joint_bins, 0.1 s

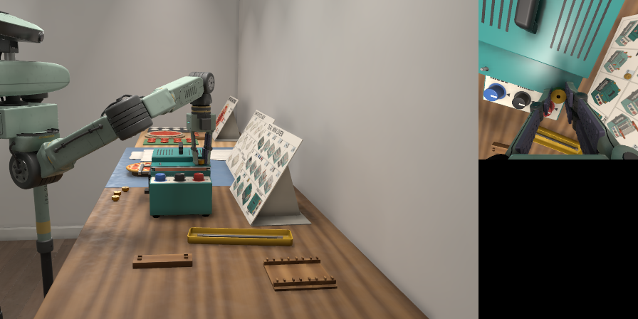R joints 9 116 -77 92 -64 100 -48, 591 333 173, 0 0 -100, 69 72 0, 24. Torso joints 617. Base. Camera 1199 -1028 473, -32 93 -20, 94 33 2

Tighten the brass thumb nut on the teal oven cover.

128 126 129 128 127 129 171 30 128 128 128 128
